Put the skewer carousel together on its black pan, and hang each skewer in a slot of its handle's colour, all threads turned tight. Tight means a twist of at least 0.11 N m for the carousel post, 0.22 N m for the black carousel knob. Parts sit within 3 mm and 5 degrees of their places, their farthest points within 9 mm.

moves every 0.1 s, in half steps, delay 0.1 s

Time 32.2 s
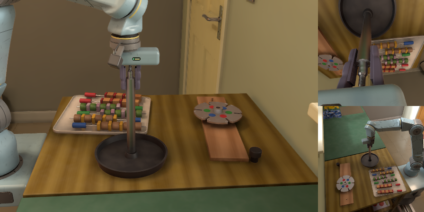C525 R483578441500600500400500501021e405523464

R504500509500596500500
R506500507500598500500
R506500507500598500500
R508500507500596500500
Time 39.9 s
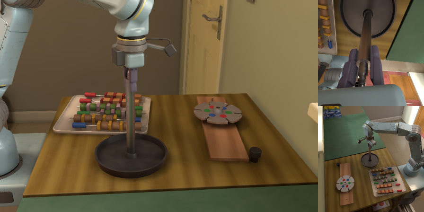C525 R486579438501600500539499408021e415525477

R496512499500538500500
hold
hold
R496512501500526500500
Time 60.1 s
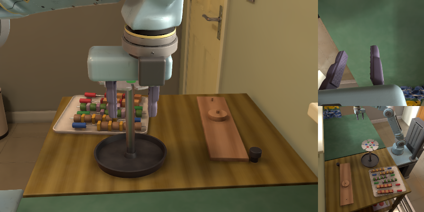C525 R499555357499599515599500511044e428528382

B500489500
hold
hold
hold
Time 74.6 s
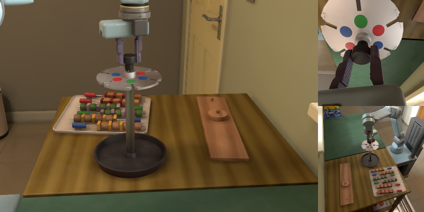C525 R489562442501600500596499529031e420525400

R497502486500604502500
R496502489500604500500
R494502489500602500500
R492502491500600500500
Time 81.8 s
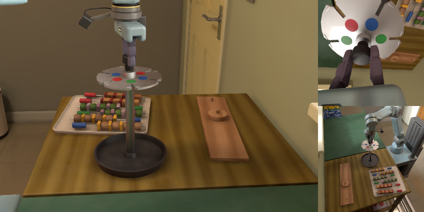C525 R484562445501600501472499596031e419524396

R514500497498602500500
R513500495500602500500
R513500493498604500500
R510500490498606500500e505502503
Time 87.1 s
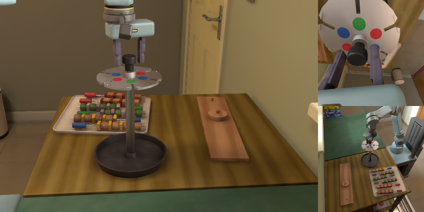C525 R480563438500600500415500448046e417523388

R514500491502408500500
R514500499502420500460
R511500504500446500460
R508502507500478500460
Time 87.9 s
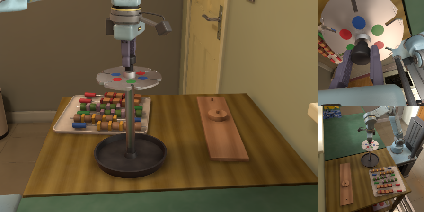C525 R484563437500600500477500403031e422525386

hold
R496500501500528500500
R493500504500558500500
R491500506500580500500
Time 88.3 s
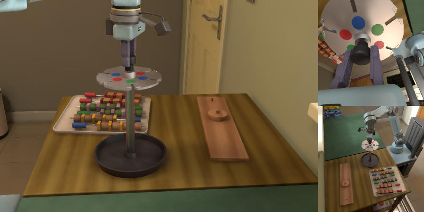C525 R484563437500600500469500405031e422524386

R489500508500592500500
R490500510500598500500
R492500512500600500500e494498509
R494500511500600500500
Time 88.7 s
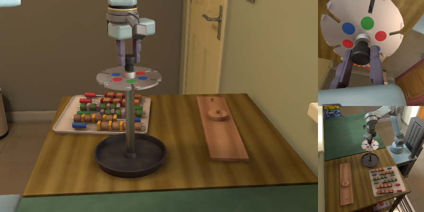C525 R482563439500600501417500444030e418523389

R497500513500600500500
R499500515498600500500
R503500514498600500500
R504500511500600500500
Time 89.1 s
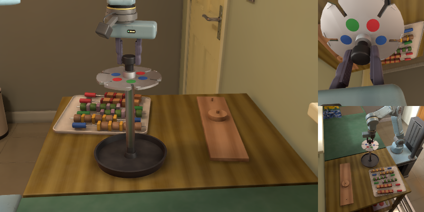C525 R481563442500600501401500517031e418523392

R506500511500600500500
R508500511500600500500
R510500508500600500500
R511500506500600500500
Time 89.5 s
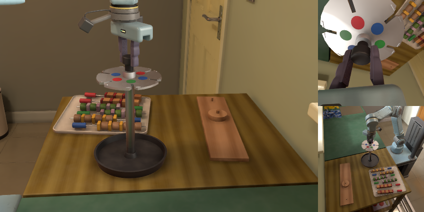C525 R483563444501600501440500580031e418524395

R513500503500600500500
R513500501500602500500
R514500497498604500500e509504506
R513500495498606500500e509504504
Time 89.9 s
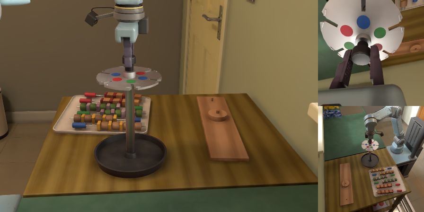C525 R485563445501600501513499599031e420524398

R511500492500606500500e503502505
R508500490498604500500
R508500488498604500500
R506500489498604500500
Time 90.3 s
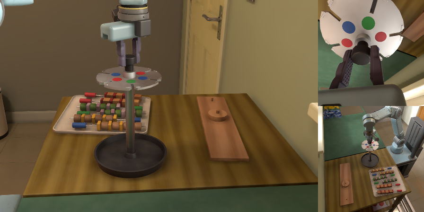C525 R488563443501600500580499560030e420525399

R501500487500604500500
R499500486500604500500
R497500486500606500500
R493500487500604500500
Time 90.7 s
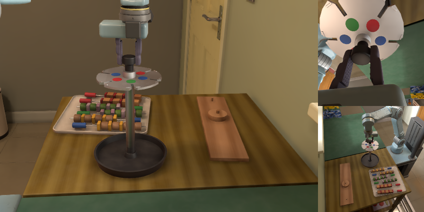C525 R489563440501600500599499485030e419524400

R492500489500604500500
R490500492500602500500
R488500492500598500500
R489500494500586500500
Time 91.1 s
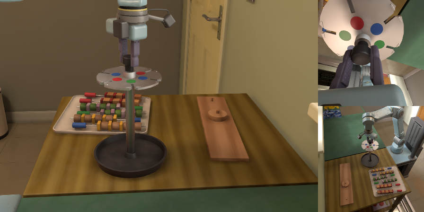C525 R487563438500600500560499420030e416523401

R491500498500568500500
R496500499500538500500
R498500500500512500500
hold
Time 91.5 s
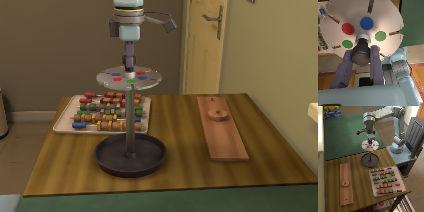C525 R485563437500600500514500401030e413522401

hold
R500500500500500500515
hold
hold
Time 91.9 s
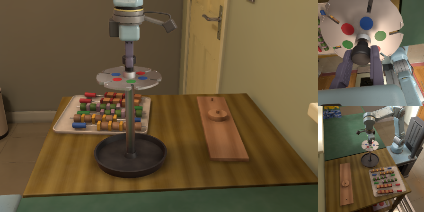C525 R485563437500600500513500401033e413522401

hold
R504500497500484500500
R509500494500456500500
R513500495500430500500
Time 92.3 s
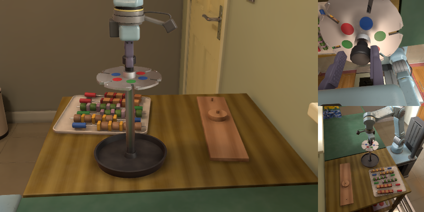C525 R486563437500600500518500402046e413522401

R515500503500410500500e523508493
R516500509500400502500e525508495
R515500513500400502500e524508499
R510500518500398500500
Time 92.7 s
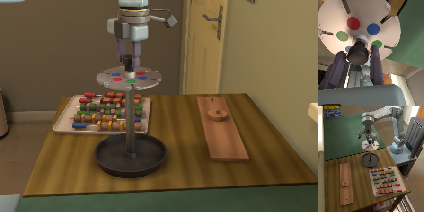C525 R489563437500600500572500431046e417524400

R506502517500396500500
R504500520500394500500
R500500520500394500500
R494500520500394500500
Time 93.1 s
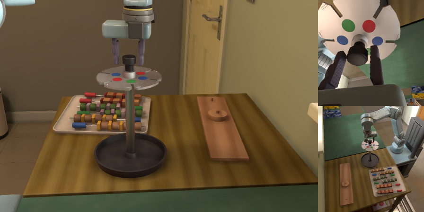C525 R490563441501600500600499503046e421525400

R491500516500394500500
R487500515500394500500
R484500513500394500500
R482500510500394500500
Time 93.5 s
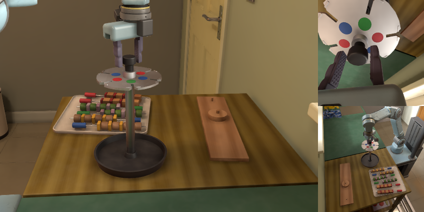C525 R488563445501600500567499574046e422525400

R481500506500394500500
R482500502500394500500e497496484
R481500498498398500500
R482500493498400500500
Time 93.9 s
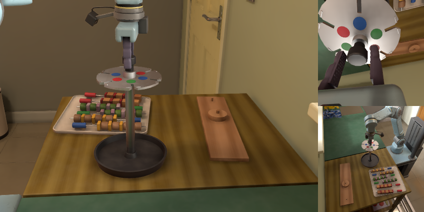C525 R484563446501600501493499600046e420524397

R480498494500398500500
R485500489500398502500
R488500484500400502500
R490500484500404500500
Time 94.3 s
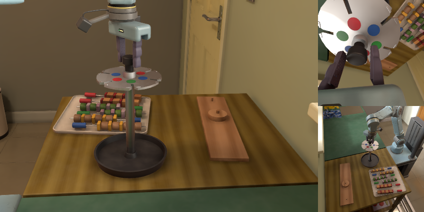C525 R481563445500600500425500566046e418523394

R492500483502404500500
R496500482502402500500
R502500481500400500500e502500481
R505500483500404500500e508504482
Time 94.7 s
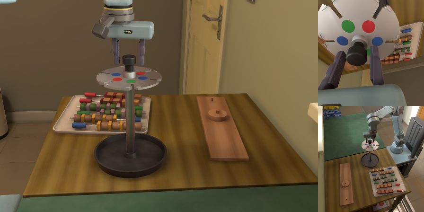C525 R479563441500600501400500498046e416522391

R509502484500402500500e511504483
R511500483500402500500
R512498487500404500500
R515500493500412500500
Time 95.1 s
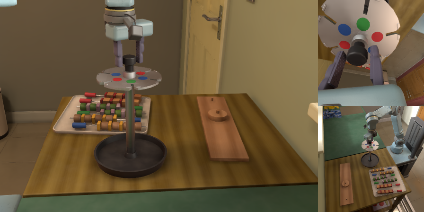C525 R481563437500600500427500431046e418523387

R515500501500426500482
R509500504500456500500
R503500505500488502500
R499500504500524500500
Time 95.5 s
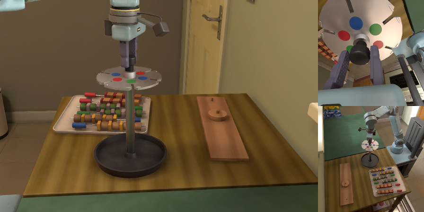C525 R484563437500600500472500404033e422525385

R495500503500554500500
R491500506500578500500
R491500508500592500494
R492500510500598500500
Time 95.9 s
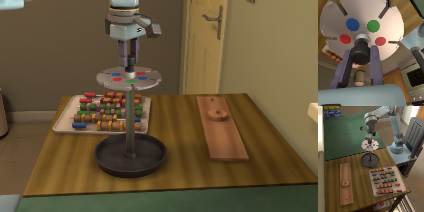C525 R483563438500600500441500419031e420524387

R494500511500598500500
R497500513498598500500
R499500513498598500500
R500502512500598500500e502500508
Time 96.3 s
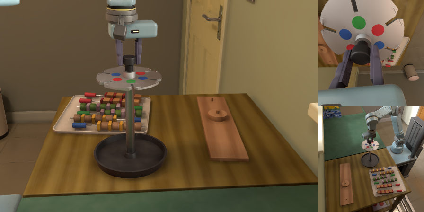C525 R481563440500600501402500481031e418523390

R502502512500598500500
R506502511500598500500
R508502511498602500500
R510502510498604500500
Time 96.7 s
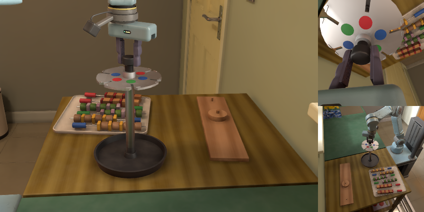C525 R482563443500600501414500552031e418523393

R510502508500602500500
R511502504500602500500
R513504503498602500500
R512506500498602500500
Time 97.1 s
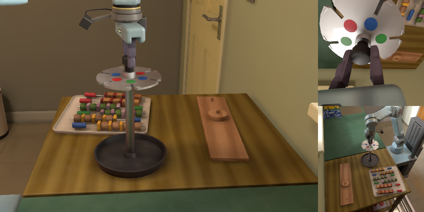C525 R484563445501600501476499597031e419524396

R512506498500604500500
R511508496498604500500
R511508494498602500500e507504503
R508510490500602500500
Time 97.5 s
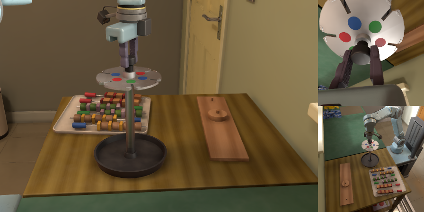C525 R487563444501600500551499586031e420525399

R506510491500602500500
R504510489500602502500
R502510489500602500500
R500510490500594500500
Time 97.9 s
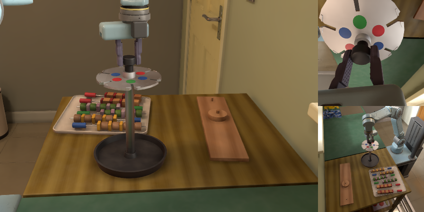C525 R489563442501600500597499525031e420525399

R498510490500582500500
R499510494500556500500
R500510498500526500500
hold
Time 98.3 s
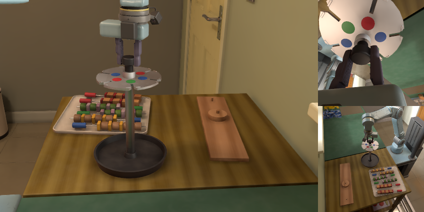C525 R488563439501600500594499467031e418524400

R500510502
hold
R500510500500512500500
R498512498500534500500
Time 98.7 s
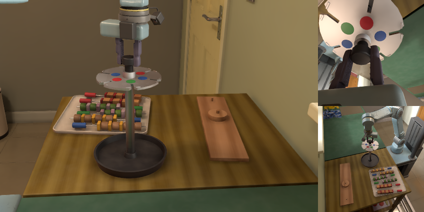C525 R488563439501600500593499464031e418524400

R497512495500560500500
R494512493500580500500
R492512493498584500500
R493512495498574500500
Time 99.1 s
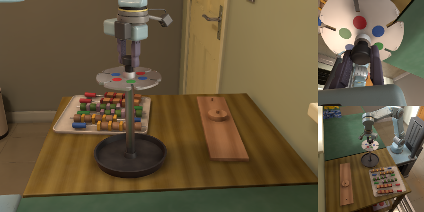C525 R488563438501600500571500430031e416523400

R496510499500550500500
R498508500500524500500
hold
hold
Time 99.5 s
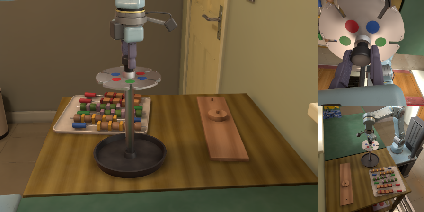C525 R486564437501600500541500409031e414523401

R500508500498502500514
hold
hold
hold
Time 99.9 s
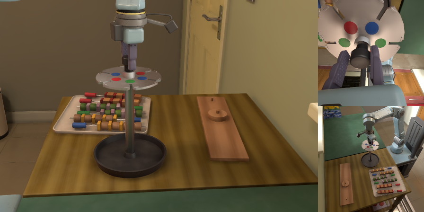C525 R487564437500600499540499408045e414523401

R500498500
R501492496
R503484493
R503468493
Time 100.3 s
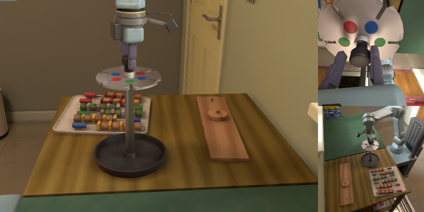C525 R487563437500600499540499408045e414523401

R500456500500496500477
R492458510498474500500
R484468522496448501500
R473476536494438499500
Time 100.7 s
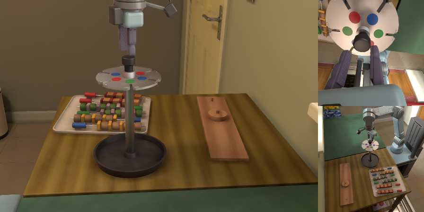C525 R485555438500600499552499414031e415523401

R461482549494436499500
R453490561496436499500
R453500567496436499500
R451512569494438499500
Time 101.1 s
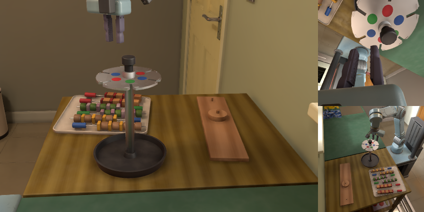C525 R477552449503600495586495449022e413523404

R451524569494438499500
R453534569496438499500
R457544566496438499500e498502511
R459554566494436499500
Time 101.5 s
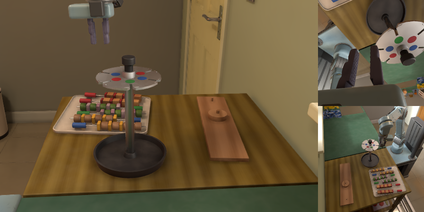C525 R466558464507600493600492495022e410523407

R462562561494438501500
R462568561496438501500
R463574559496438499500
R465578556496438499500
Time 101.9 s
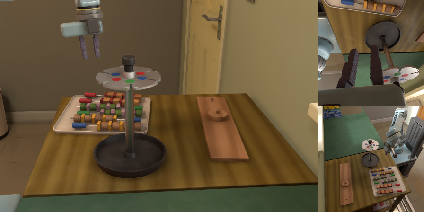C525 R458572478511599493591493542022e411524411

R464580554496438501500
R464582552496438501500
R464584550496438499500
R465584546496436499500
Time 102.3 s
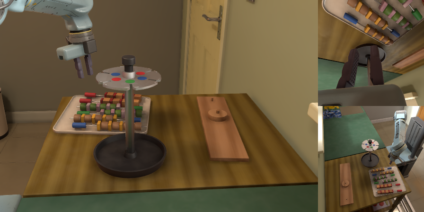C525 R450590490514599495561495579022e413526416

R468582541494436499500
R472584534494438499500e530522528
R477582527496440499500e532522524
R486566513498450500500
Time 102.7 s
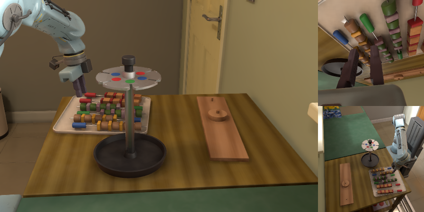C525 R443608498517599498518499598022e419530423

R495546505498464500500
R500526500498482500500
hold
hold
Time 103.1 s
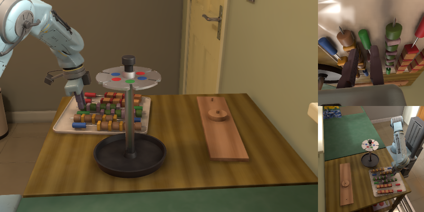C525 R442617500517599501495500600022e423533426

hold
R502512502
R503524504500502500500
R502530502
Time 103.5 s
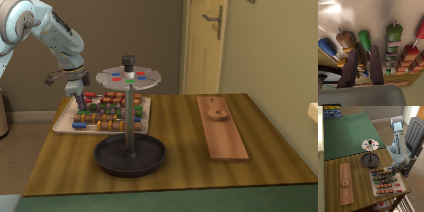C525 R442619500517599501495500600022e423534426

R502528500
R502522500
R500516500500500500494
R499510496
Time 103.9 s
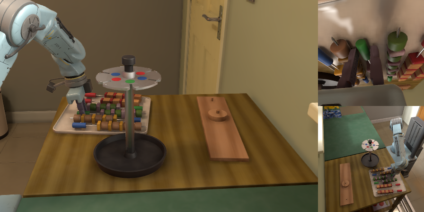C525 R443624500517599501496500600022e425536428

R499504496500500500478
R500500498
hold
hold
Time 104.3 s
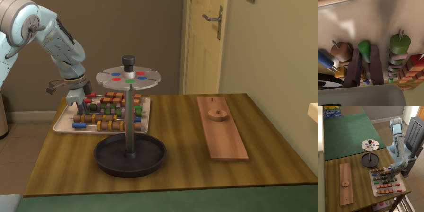C525 R442625499517599501496500600015e425536428

R500498500
R500488500
R502476500
R502464498494494501500
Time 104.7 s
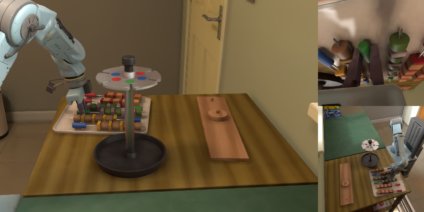C525 R442624499517599501496500600015e425535428

R501456496486486503500
R507452492477478507500
R511456485469470510500
R518458480466466513500
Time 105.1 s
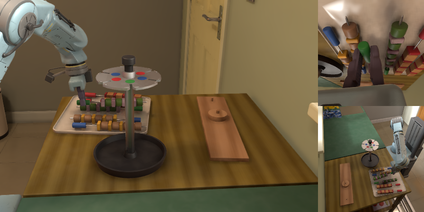C525 R443614498514599490483512598015e424535428

R522456477466466511500
R525456474466466511500
R529456472464466512500
R531454471464466512500
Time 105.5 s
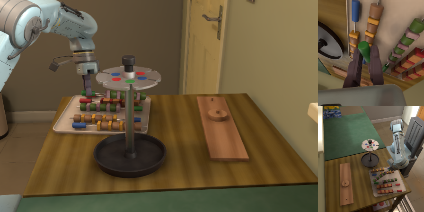C525 R449604492510594467457534584015e425537431

R531454471466466511500
R532452469466466511500
R532452469466466513500
R531454471464466514500
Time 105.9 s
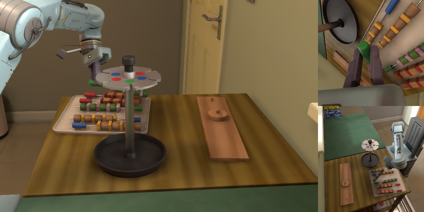C525 R456594486513584447435548559015e423539436

R531454471464464512500
R531454473466464511500
R531454473466466511500
R530456475466466511500
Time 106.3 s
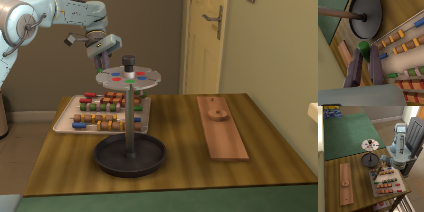C525 R463584480522569431419552527015e419540441

R528458476466464513500
R528460476466464513500
R528464478466466511500
R527466482466466511500
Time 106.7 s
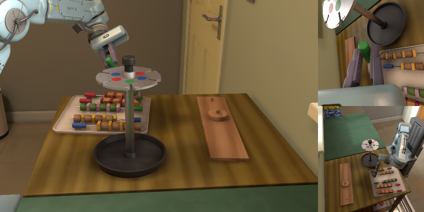C525 R469575474536552423412547491015e413539442

R527468482466466513500
R525470481466466513500
R523472483466466511500
R521476485466466511500e494480471
